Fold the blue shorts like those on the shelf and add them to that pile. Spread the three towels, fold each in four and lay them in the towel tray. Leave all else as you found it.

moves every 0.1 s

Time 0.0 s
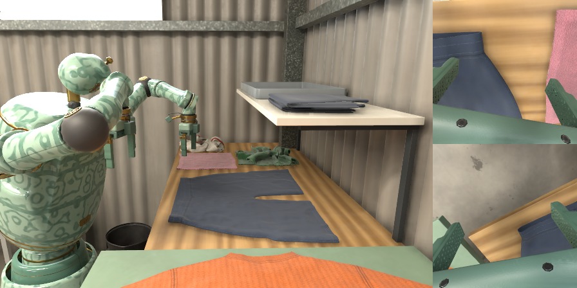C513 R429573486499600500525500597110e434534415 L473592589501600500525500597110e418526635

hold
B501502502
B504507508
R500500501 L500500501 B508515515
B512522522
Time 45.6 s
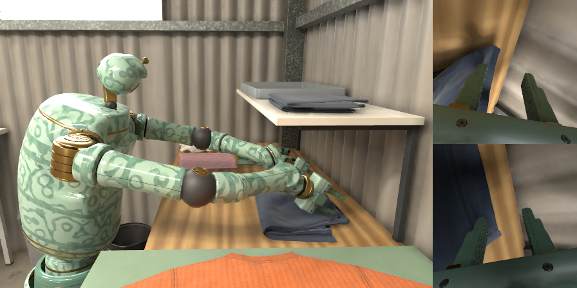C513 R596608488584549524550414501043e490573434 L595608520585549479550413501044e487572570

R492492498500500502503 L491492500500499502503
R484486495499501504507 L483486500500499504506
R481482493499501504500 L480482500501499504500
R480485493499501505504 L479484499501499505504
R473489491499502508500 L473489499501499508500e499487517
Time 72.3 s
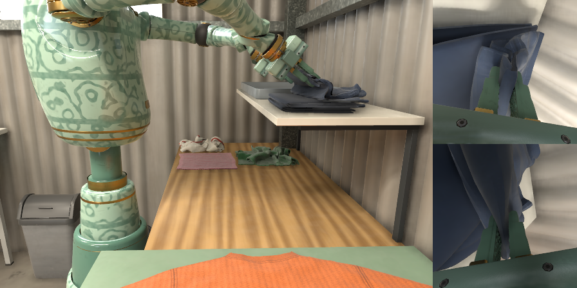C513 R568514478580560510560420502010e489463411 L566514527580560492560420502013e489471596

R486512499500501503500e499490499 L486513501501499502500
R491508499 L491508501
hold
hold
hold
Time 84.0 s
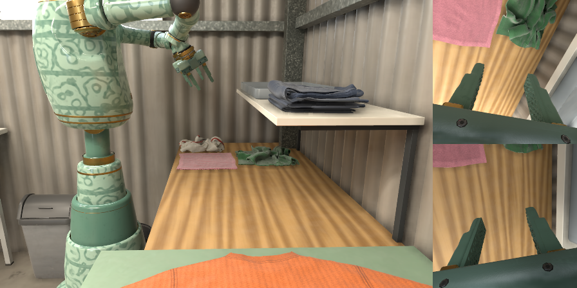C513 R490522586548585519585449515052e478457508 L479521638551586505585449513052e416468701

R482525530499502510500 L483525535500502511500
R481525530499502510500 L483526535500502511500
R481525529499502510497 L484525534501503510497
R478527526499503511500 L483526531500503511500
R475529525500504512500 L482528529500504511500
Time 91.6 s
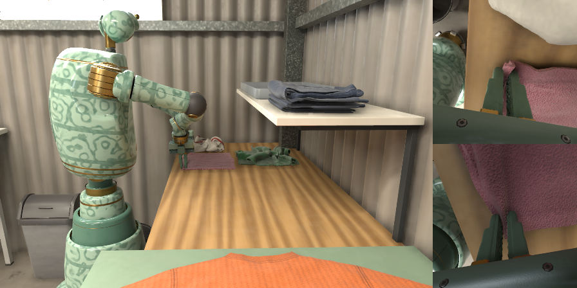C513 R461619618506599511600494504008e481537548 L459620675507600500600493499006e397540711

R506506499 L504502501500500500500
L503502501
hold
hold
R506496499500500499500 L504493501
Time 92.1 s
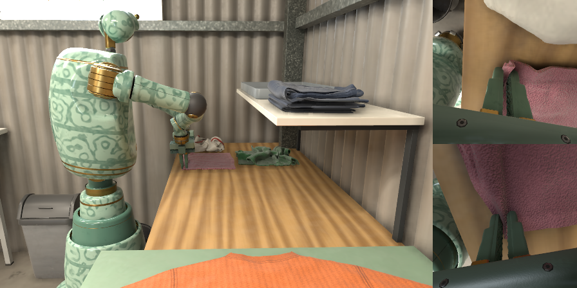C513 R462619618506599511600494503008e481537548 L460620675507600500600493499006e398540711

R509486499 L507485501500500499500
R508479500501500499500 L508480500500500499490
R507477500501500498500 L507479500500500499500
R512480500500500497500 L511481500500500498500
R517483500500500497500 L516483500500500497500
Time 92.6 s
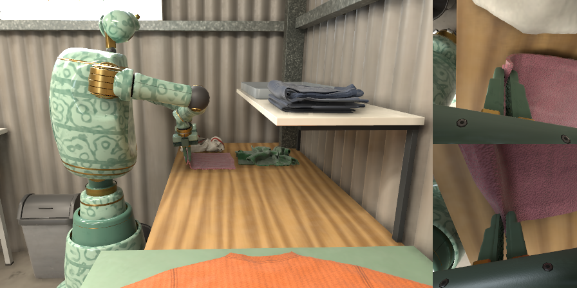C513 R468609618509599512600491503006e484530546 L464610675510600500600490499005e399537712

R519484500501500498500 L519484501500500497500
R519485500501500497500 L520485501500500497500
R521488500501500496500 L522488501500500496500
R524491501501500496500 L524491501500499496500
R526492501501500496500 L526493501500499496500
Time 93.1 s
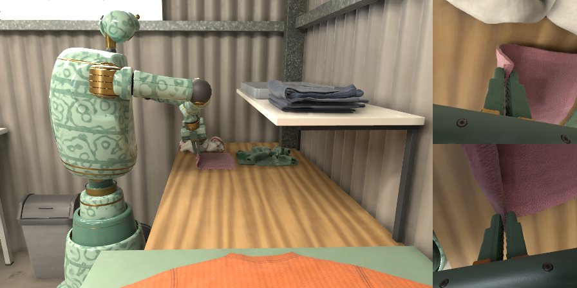C513 R478603618514598513599485503006e485524543 L475603676515599499599485499005e405537710

R526493500501500496500 L526494500501500496500
R526497500501500496500 L526497500501500495500
R525501500501499496500 L525500501500500495500
R525503500501499496500 L525502501500500495500
R525504500502500496500 L525504501500499495500
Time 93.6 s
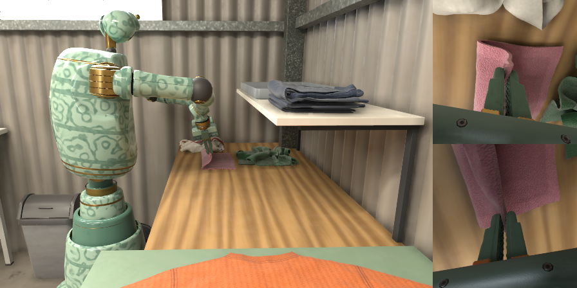C513 R492601619521597515598479504005e486523542 L489602676522598500598478500005e412539707

R522507500501500496500 L523507501500499496500
R519510500501500496500 L520510501500500496500
R518512500501500496500 L518512501500500496500
R518513500501500497500 L518512500500500496500
R513515500501500498500 L514514500
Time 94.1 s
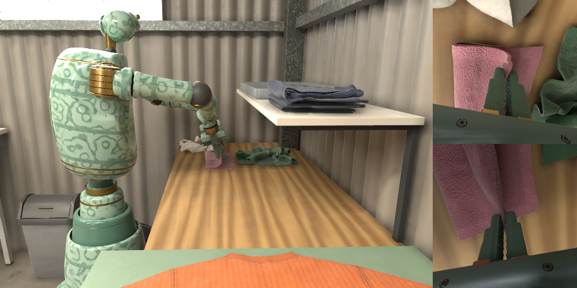C513 R505607619527595518596472503005e485528542 L502608677529596500596471500005e419544702

R508517499500500498500 L509517501501499498500
R506518500 L506518501
R506516500500500499500 L505516501500500498500
R503510499 L504510500
hold
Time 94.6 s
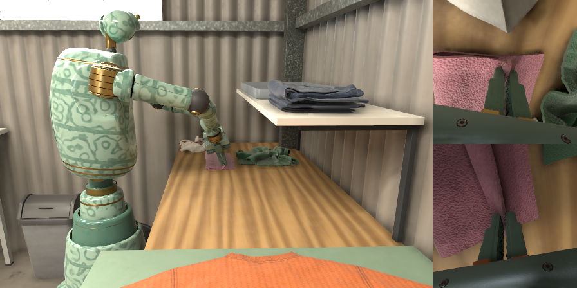C513 R509615620529594518595470503005e483533544 L506617677531595500595469501005e421548698

hold
hold
R504499500500500499516 L503498500500499499518
R507498500500500498526 L507497500500498498528
R508497500500500497500 L508496500
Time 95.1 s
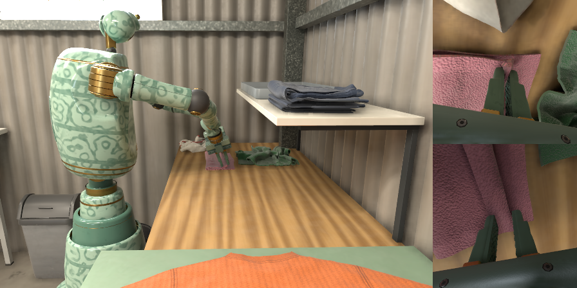C513 R510615620530594518595469503032e483533544 L508616677532595500595468502005e422548698

R506497500500500497510 L507497500500500497538
R506497500500500498500 L506497500500500497500
R506498500500500498500 L506498500501500498500
R509499500501500498500 L509498500501500498500
R512499500501500498500 L511499499500500498500
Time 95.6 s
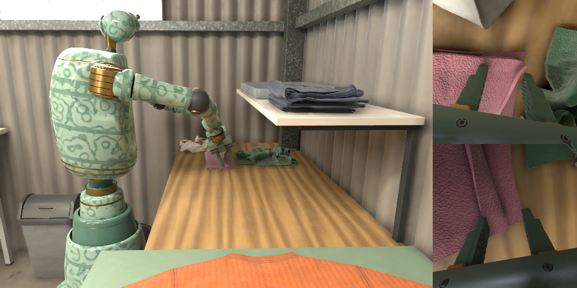C513 R515614620534592519593464503042e483533544 L512615677536593501593464502043e423548696

R513499500500500498500 L513499499500500498500
R512500500 L513499500500500498500
R512500500500500498500 L513499500500500498500
R512498500 L512498500
R508492499500500500500 L508492500500500500500
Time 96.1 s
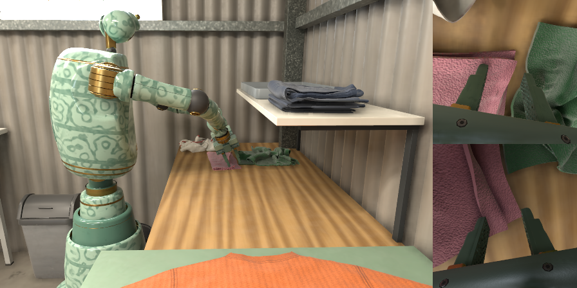C513 R522614620537591519592462503042e483534546 L519615677538592501592462502043e428549692

R502485499500500502500 L503486500500500502500
R500482499500500503500 L500482500500500503500
R499484499500500503500 L500483500500500503500
R500490499500500502500 L500490500
hold
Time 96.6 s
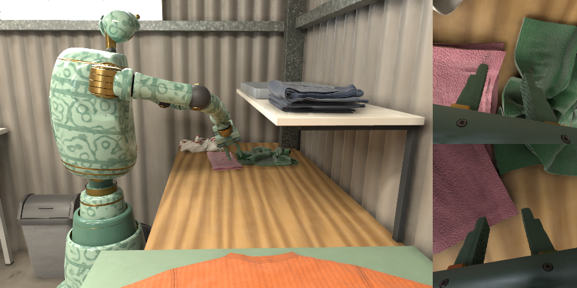C513 R522607620533592519594466503042e484529544 L520607677535594501594465502043e430545692

hold
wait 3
R499500501 L499500500
hold
hold
hold
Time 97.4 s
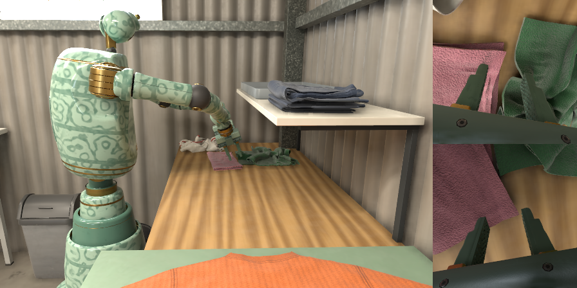C513 R522607620533593518594466503042e484529544 L520607677535594501594465502043e430545693

R496496494500500501500 L497499500502507501500
R492494488 L495498500503514502500
R490493486500500501500 L494497500503516502500
R490494486500500502500 L494497500504516502500
R491493486500500502500 L494498500504516502500
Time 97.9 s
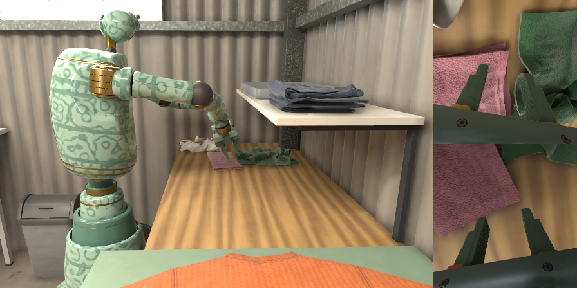C513 R519604614531593519595468503042e487526537 L518607678531595498593469479043e430545694

R491493486500500502503 L494498499504517502500e500494503
R491494486 L494497499503517502500
R491494486500500501500 L494497500503516502503
R491493486500500502500 L493498500504516502500
R491493486 L494497500504516502500
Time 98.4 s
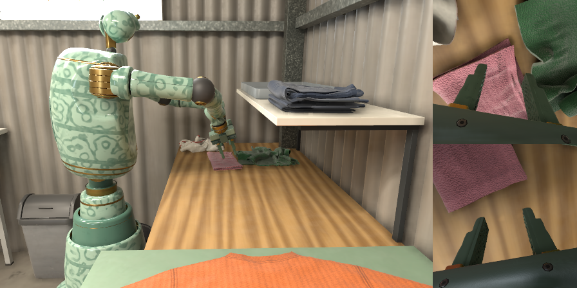C513 R514601606529594519595470503045e488522528 L514606677526596496582475449046e429543695

R490493487500500502500 L494497500504516502500
R491494487 L494498500503516502500
R491494486499500502500 L494498500503516503500
R490494486 L494497500504516502500
R491493486500500502500 L494497500504516502500
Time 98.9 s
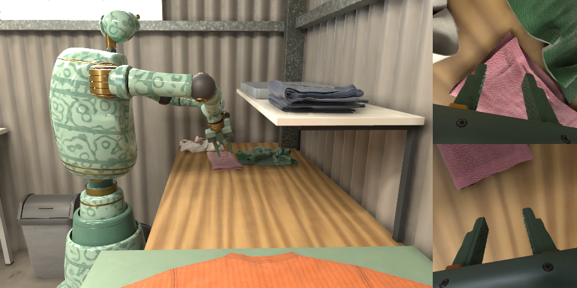C513 R509597599526595518596473503045e489519521 L511605677520598495563483424046e429542695

R491493486 L494498501503516502500
R490495485500500502500 L494503500502516502500
R489497484499500503500 L494507500501516501500
R489497483498500503500 L494509500501517501500
R489496483498500503500 L494510500501516501500
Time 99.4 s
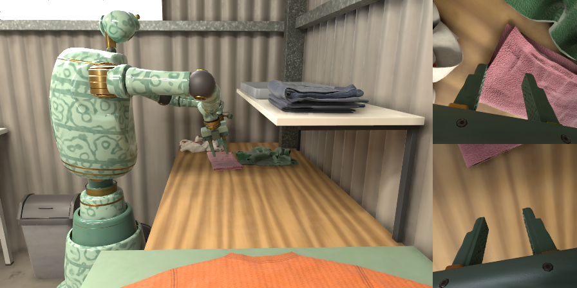C513 R504595590522596517597477504045e489516512 L508607678516599493537488408046e429543695

R488497483499501503500 L494510500501516500500
R488497483499501503500 L495509501500516500500
R488497483499500503500 L495509501500516501500
R489497484499500503500 L495508500501515501500
R493498490499500502500 L496505500501509500500
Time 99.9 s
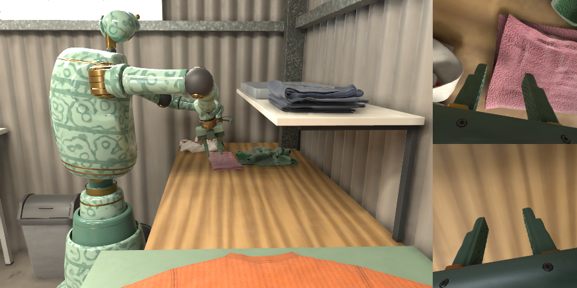C513 R498593581517597515598482503045e487514503 L505612678511599490507490401046e428545694

L498501500500503500500
hold
R500500500
hold
L500503500
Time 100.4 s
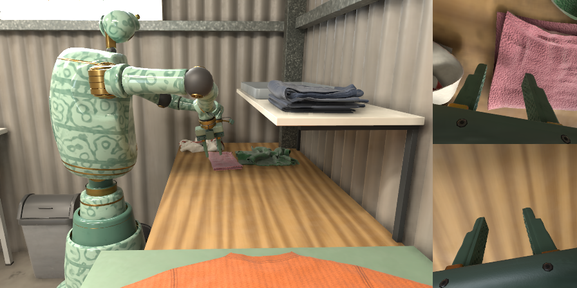C513 R498593580516598515598483503045e487514503 L505613678511599490505489401046e428546694

L500507500
L500508499
L500508499
L500508499
L500508499
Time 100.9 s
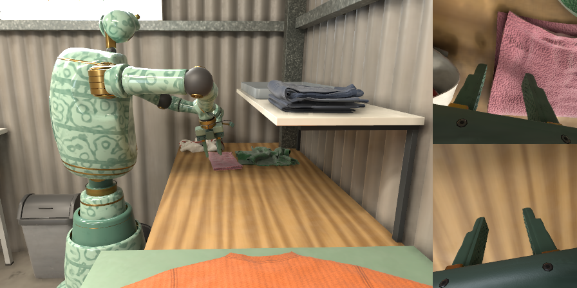C513 R498593580516598515598483503045e487514503 L505617678511599490505489401046e429548693

L500507499
L500507499
hold
hold
hold
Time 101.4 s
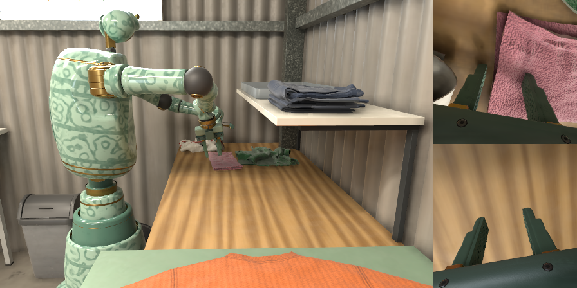C513 R498593580516598515598483503045e487514503 L505619678511599490505490401045e429548692

L499504498500500500495
L499504497500500500489
L500503496
L500503496500500500494
L499503495
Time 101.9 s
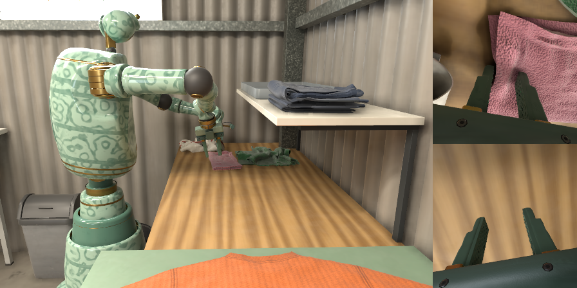C513 R498593580516598515598483503045e487514503 L506619677511599490505490401028e429549691

L499503496500500500495
L499503496
L499504496500500500494
L499504495
L499504496500500501491
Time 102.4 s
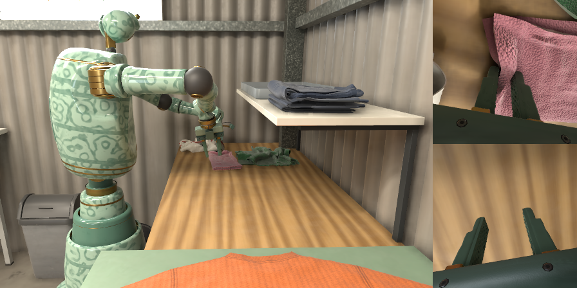C513 R498593580516598515598483503045e487514503 L506619675512599490505489401017e429549691

L499504496500500501491
L499504497501500500494
L499504497501501500494
L499504498500501500495
L499504499500500500495
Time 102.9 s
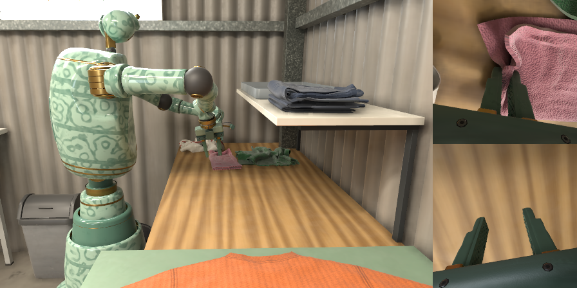C513 R498593580516598515598483503045e487514503 L506619673511599490504490401009e430549691

L498505499500500500495
hold
hold
hold
L499495496
L499486493501499501500
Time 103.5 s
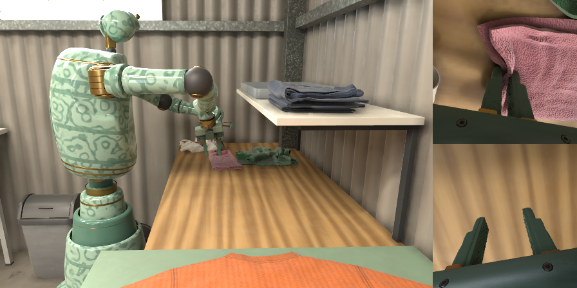C513 R498593580516598515598483503045e487514503 L506618673512599490504489401008e429549691

L499480492
L500478492
L501480488501499499500e503489503
L502482483501498499500
L501484480501498500500
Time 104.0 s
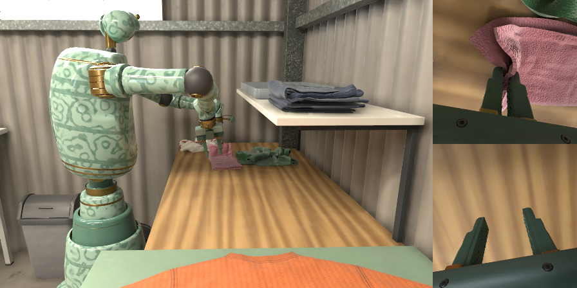C513 R498593580516598515598483503045e487514503 L506609668513599492507491401008e431544693

L501485480501499500500
L502488481501499499500
L502492482501498499500
L502494482501498500500
L502495482501498500500
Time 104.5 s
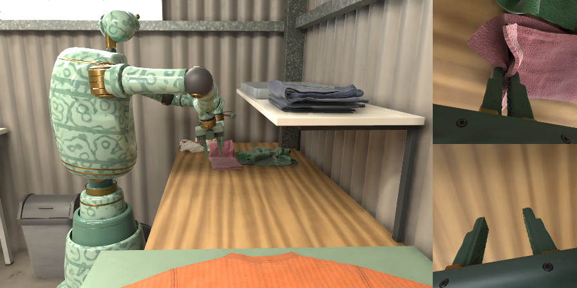C513 R498593580516598515598483503045e487514503 L508602656514599495510493401008e435542690

L501495482502498499500
L501495482502498499500
L502497478501498499500
L503500475502497499500
L503502473502497499500
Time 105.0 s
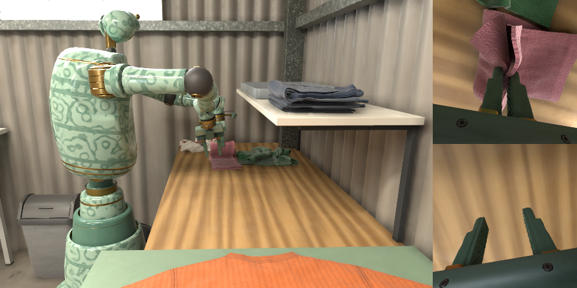C513 R498593580516598515598483503045e487514503 L509601645515599498514496401008e440542685

L503503474502498499500
L502506477502498499500
L502510480502498499500
L502511480501498499500
L502512481501498499500
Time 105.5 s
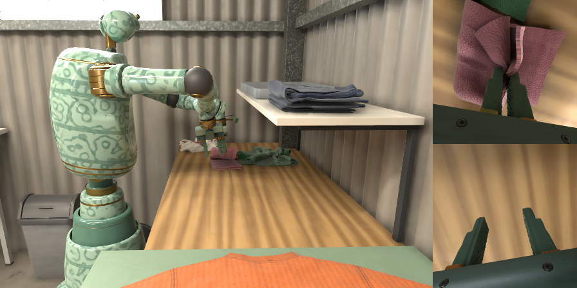C513 R498593580516598515598483503045e487514503 L511605632517599502517499402008e445544676

L501515486501498500500
L501516491
L501517493
L500517493501499499500
L500510496
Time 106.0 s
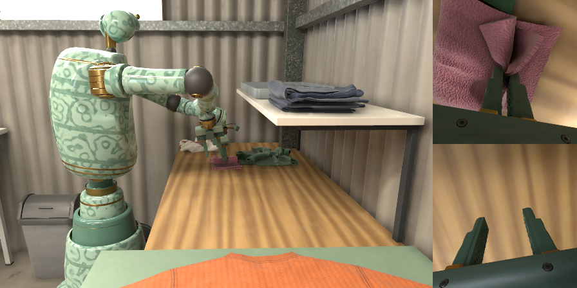C513 R498593580516598515598483503045e487514503 L512614626517598504519500402008e446549669

hold
hold
hold
L499500500
L499500499499500500510
L500499497498500500503
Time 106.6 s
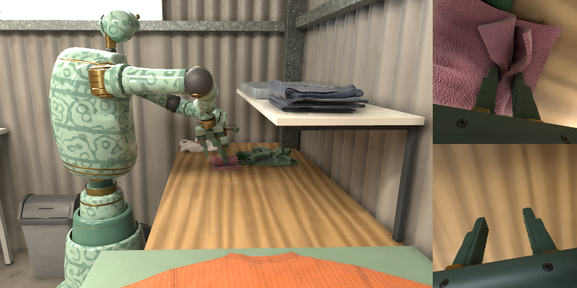C513 R498593580516598515598483503045e487514503 L512615626517598503519499402017e446549669

L501498495498500500504
L501498494498500500500
L501498493497501499521
L501498493496501499500
L501498493496501499512
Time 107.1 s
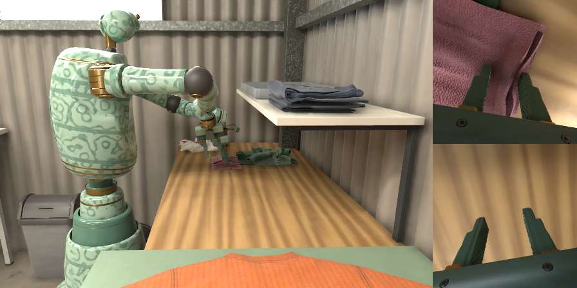C513 R498593580516598515598483503045e487514503 L513614622518598497518494402046e446550668

L501498492496501499500
L501499491497500499500
L501499490
L501499490
L502499490
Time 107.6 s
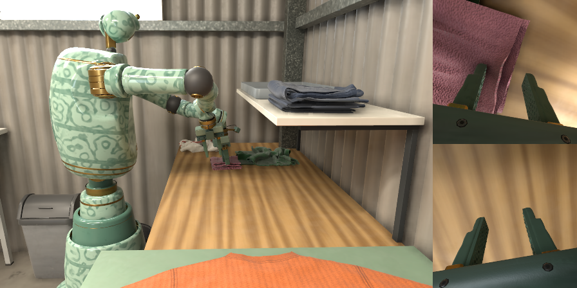C513 R498593580516598515598483503045e487514503 L514614617519598494518490402046e447550666

L502500490
L502499490
L500491494500500500504
L497476502
L495472513499501500503
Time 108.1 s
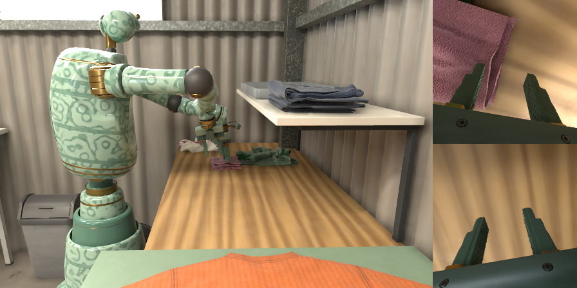C513 R498593580516598515598483503045e487514503 L514607615519598493518490402054e448548665

L495482523498502501500
L496492528498502502503
L496494528
L496494529498501501504
L496494529498502501500
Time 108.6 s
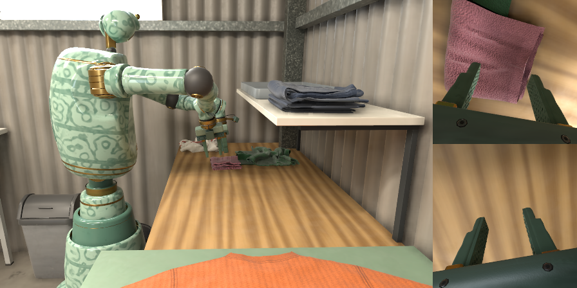C513 R498593580516598515599483503045e487514503 L511602630517598489515487402060e443545677

L497495522499502501500
L499497510
hold
hold
L499510509499501501497
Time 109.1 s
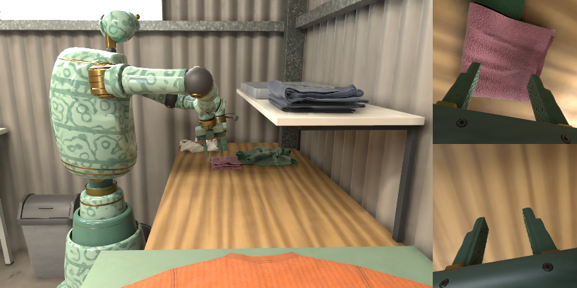C513 R498593580516598515599483503045e487514503 L511602635516598489514486402060e441545681

L498519518499503502496
L497522521498503502500
L498521519498503502500
L499517511
L499514503
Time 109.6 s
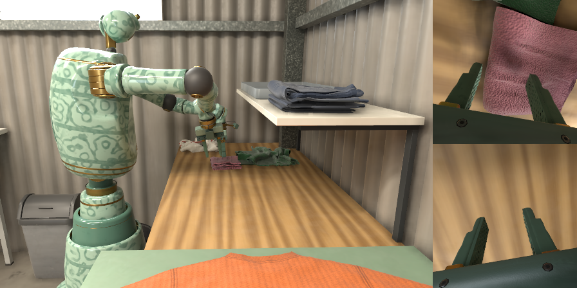C513 R498593580516598515598483503045e487514503 L510613644512598485510484402056e438549682

L500512499
L500511499
L499512500
L499511501
L500506500
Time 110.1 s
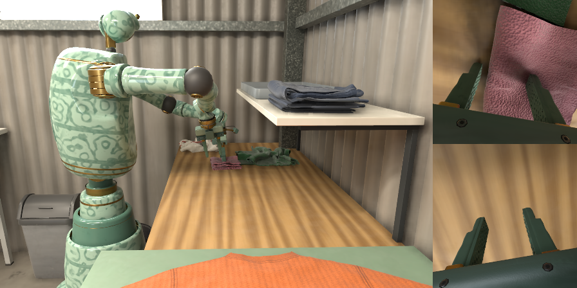C513 R498593580516598515598483503045e487514503 L510619644512598485510484402057e437552680

hold
hold
L500505499500501500493
L500505497500501500487
L500504497
L500504497501500500493
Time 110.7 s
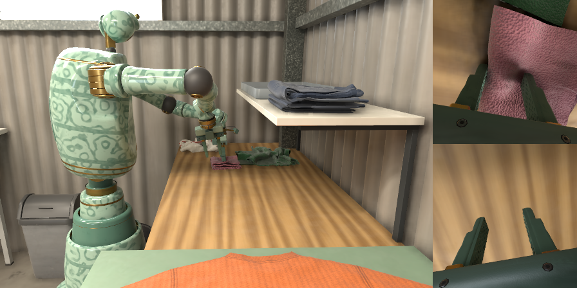C513 R498593580516598515598483503045e487514503 L510619643512598485509484402043e438552680

L500504496
L499505496501500500493
L500505495
L500505497501500500493
L499506496
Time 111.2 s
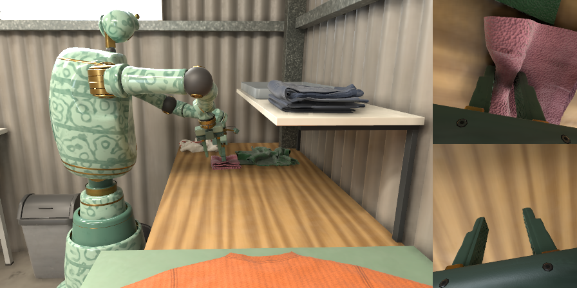C513 R498593580516598515598483503045e487514503 L510618641513598485509484402025e438552679

L499506497501499501490
L499506496501500501490
L499507497501500500490
L499507498501500500490
L499507499501500501492
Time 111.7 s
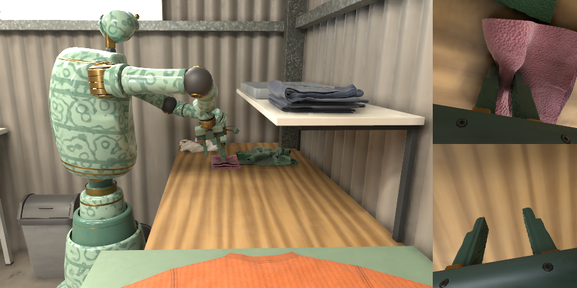C513 R498593580516598515598483503045e487514503 L510618640513598485509484402017e439552678

L499507499500500501492
L499507499500500500492
hold
hold
R496499498 L496495502501498500500e499495507
